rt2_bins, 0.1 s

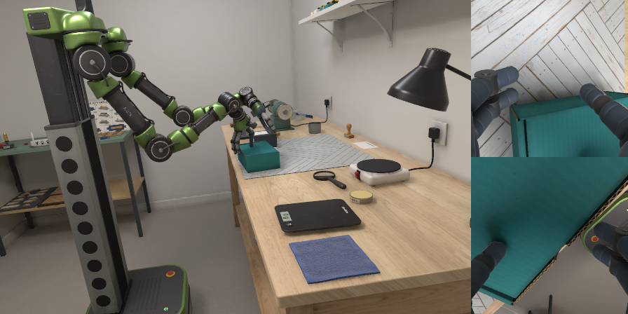R 605 -7 950, 1 9 -100, -73 -68 -7, 84, tips 0 -52 146, 12 50 147, -12 50 147. L 762 97 994, 43 -37 -83, -10 -93 37, 59, tips 0 38 146, 12 -37 147, -12 -38 147. Base. Camera 442 -1438 1323, 8 96 -28, 99 -11 -10

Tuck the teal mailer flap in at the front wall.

0 128 128 128 128 128 128 87 128 128 128 128 128 128 128 128 128 128 128 128 128 128 128 136 128 128 128 128 128 128 128 128 128 128 128 128
